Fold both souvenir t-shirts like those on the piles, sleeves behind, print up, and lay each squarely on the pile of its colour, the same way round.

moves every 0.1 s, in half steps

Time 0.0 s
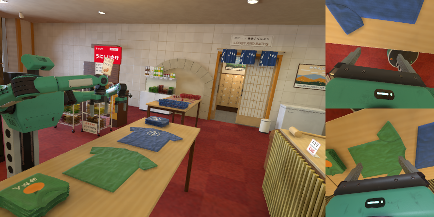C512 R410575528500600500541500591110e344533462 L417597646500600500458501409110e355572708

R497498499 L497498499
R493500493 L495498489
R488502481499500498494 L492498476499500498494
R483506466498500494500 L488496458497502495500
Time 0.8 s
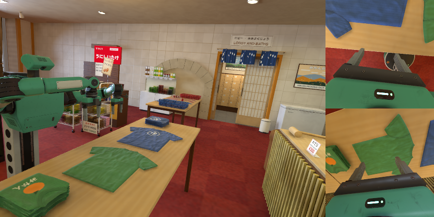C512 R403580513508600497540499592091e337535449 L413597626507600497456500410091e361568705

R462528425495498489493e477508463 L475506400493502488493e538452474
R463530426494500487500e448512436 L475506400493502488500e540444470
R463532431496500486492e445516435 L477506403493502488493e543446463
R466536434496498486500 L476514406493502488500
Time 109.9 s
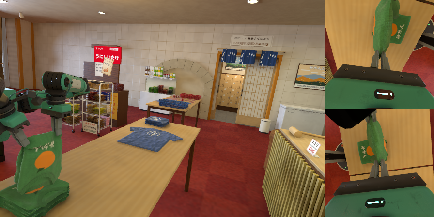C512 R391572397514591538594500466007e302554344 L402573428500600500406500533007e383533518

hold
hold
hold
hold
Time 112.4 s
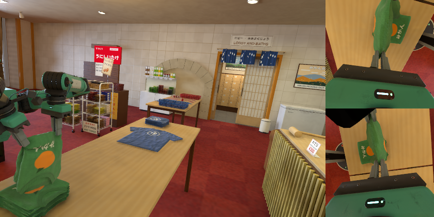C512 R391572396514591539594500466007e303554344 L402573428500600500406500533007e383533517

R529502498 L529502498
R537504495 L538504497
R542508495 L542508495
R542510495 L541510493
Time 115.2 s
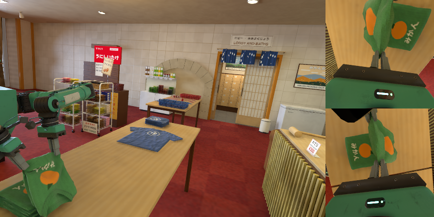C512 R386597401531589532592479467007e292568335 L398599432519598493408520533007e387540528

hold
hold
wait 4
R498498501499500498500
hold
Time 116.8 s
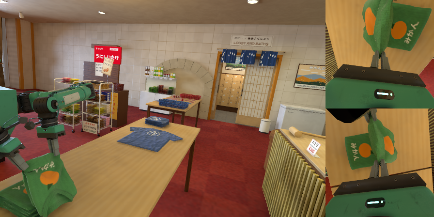C512 R385598401533589532592478467007e292568335 L397600433521598493408522532007e387540529

R471518511497500492500 L473516510497500492500
R464524514496498490500e473508484 L464522514496500490500
R460526516495498489500 L460528516495500489500
R462526515497500488500 L462528515495500489500
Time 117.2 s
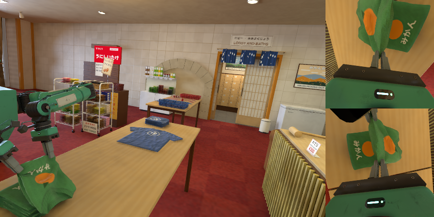C512 R378604404539587530590470468007e286570331 L389605435528596490410530532007e387541531

R464530514497500488500 L465530515495500489500
R464530514494500487500 L466530514496498486500e501500497
R465530515494500487500 L466530514496498486500e501500494
R465530512496500486500 L464530514494500487500e501504494
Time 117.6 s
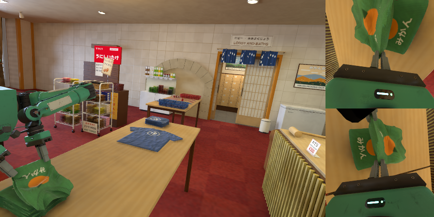C512 R371611406548584527587460469007e279573328 L382612438537592487413539530007e387541531

R465534512496498486500 L466532514494500487500
R468534513494498487500 L468532513496500486500
R468534513494500487500 L470534512496500486500
R468534513496500486500 L470534512495500484500
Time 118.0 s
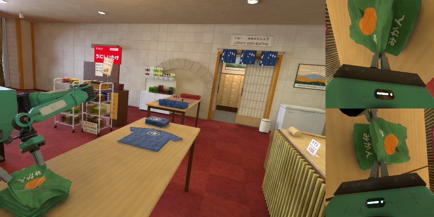C512 R364618409556579524582451471007e273579326 L375620440547587484418549528007e388543528

R468534513495500484500 L470534512493500485500
R471532511493500485500 L471532511494500487500
R478526509495500489500 L478526509495500489500
R485518507497500492500 L485518507497500492500
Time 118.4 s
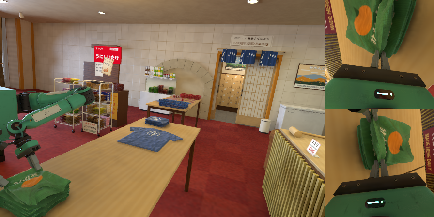C512 R358625410563574521577442473007e268584325 L370626442555581481423558526007e388547523

R492508505
hold
hold
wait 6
L499500503499500498500
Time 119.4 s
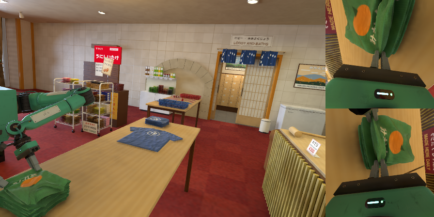C512 R358626411564574521576441473007e267586325 L370627442555581481423558526007e388548522

hold
hold
L498498501
hold
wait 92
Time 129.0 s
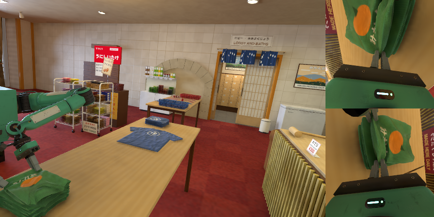C512 R358626411564574521576441473007e267586325 L370627442556581480424559526007e388548522

R495500503497500495500 L495500503500500496500
R490502504496500490500 L492502505496500490500
R487504506496500486500 L487504506494500487500
R487504506495498484500 L487504506495498484500e497502473
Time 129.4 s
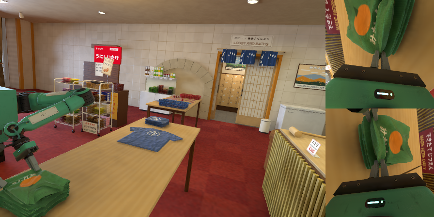C512 R357626411569570519572436475007e265588325 L368628442560577479427564525007e388549520

R488504507495498484500 L488504507495498484500e495500470
R487504506496500486500 L487502506496500486500
R488504507494500487500 L489504505494500487500
R490504506495500489500 L490502504495500489500
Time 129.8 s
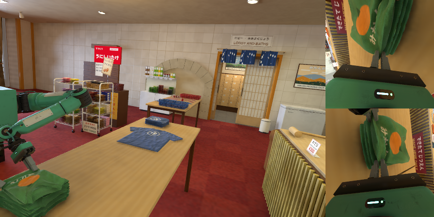C512 R354627412576563517565428478007e262592325 L366629443568569476434572522007e387549514

L493502504
R497498502499500498500 L495500503499500498500
Re503492498
hold
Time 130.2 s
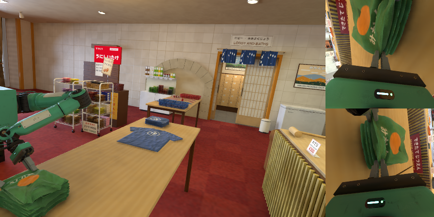C512 R354628412577561517563426478007e261593325 L365629443570567476437574521007e387550512

hold
L499498503
hold
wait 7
R499498503500500500509 L499500503500500500509
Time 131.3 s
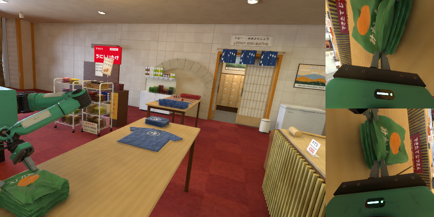C512 R354628412577561517563426478007e262592325 L365629443570567476436574521007e387550512

hold
L499498503
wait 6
L498498501
hold
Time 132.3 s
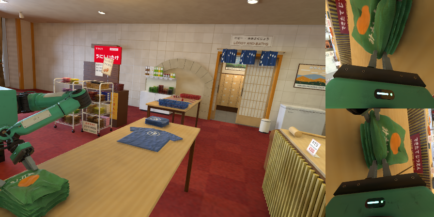C512 R354628412577561517563426478016e262592325 L365629443570567476436574521016e387550512

hold
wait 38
R498496501500500500510 L499498503500500500509
L499496503
R498494504500500500508 L497494502500500500505
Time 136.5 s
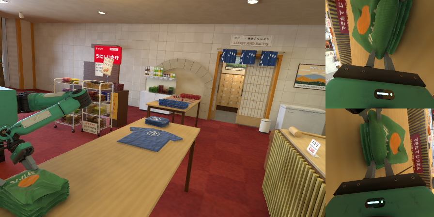C512 R354627412577561517563426478026e262592325 L365629444570567476436574521025e387550512

R492490505501500502500 L492492505501500502500
R485486507502500506500 L485488507502500506500
R482478509502500511500 L482478509505500511500
R482470509505500516500 L482470509506500517500
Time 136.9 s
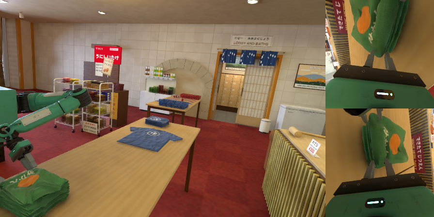C512 R351625413575564518567429477030e262590325 L363626444567571477433571523030e387548514

R487468506508500521500 L485468507508500521500
R492470505509500525500 L492470505509500525500
R496470505508500528500 L495472503510500527500
R498470504509502530500 L498472504510500527500e501482539
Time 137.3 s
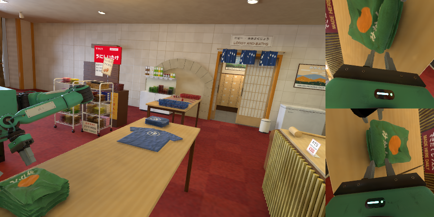C512 R349618414562575522578443473030e265582324 L361620445553583482422556527030e387544522

R498470501510502527500 L498472504510500527500
R501470502509500525500 L501470502509500525500
R506470498508500524500 L504470500508502524500
R512470497508500524500e526472507 L510472496508502524500
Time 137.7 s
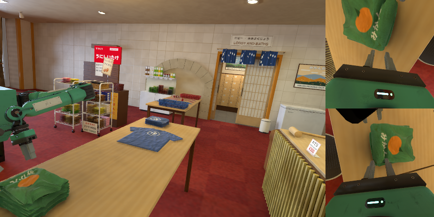C512 R350612414547584527587461469030e270576325 L361614445536592488413538531030e387541529

R517472497508500524500 L516472495508500524500
R518472495509500522500 L518472495508500524500
R524472492508502521500 L523472495507500522500e502502511
R528472492507500522500 L526474493508500521500e502500503
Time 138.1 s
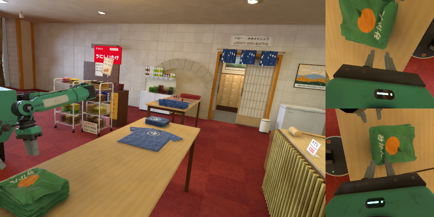C512 R354606412532589532592479467030e275571327 L365608444519598493408521533030e388542533

R532472491507500522500 L531472490508500521500
R531474490507500519500 L531474490507500519500
R527478490506500513500 L527480490504500514500
R520484494504500510500 L517484494504500510500
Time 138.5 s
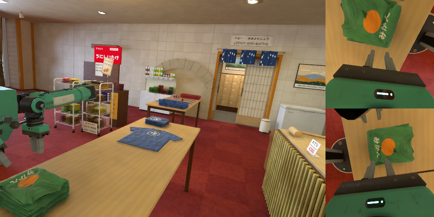C512 R361601410519591537594494467030e282569329 L372603441505600498406506533030e388543532

R509490499 L506490498
L501496502
hold
hold
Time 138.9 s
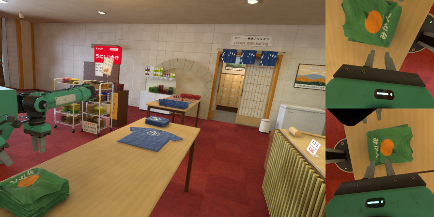C512 R362600409517591538594496467030e283568330 L373602441503600499406504533030e388543532

hold
hold
R500500500 L500500500
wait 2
R500500500
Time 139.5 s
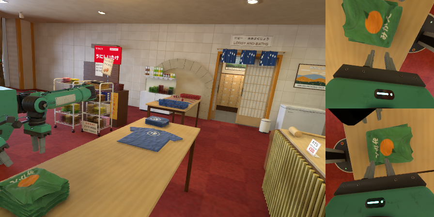C512 R363600409517591538594496466030e283568330 L374602441504600499406504533030e388543532

R506500498 L505500497
R516502495500500500497 L515504490500500500497
R528508492 L526508486
R537512488499500503500 L533512481499500503500
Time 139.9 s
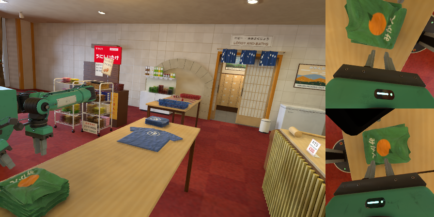C512 R367602407517591538594497467027e285569331 L378603438503600499406503533027e388545530

R545518486 L540516477e502516477
R549522483 L545520474e502516473
R547526485501500502500 L544524472500500500500e502518473
R544530484501500502496 L542528476501500502496e502524470
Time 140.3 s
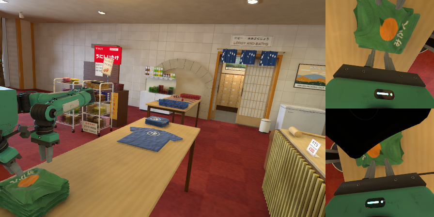C512 R378607404514591538594499467027e291571334 L388608432501600500406501533027e389548525

R541534486 L538532478e502524473
R536534486 L538534481e502526473
R532536487500500500500 L536532482500500500500e501526476
R529538486 L536536482e500526474
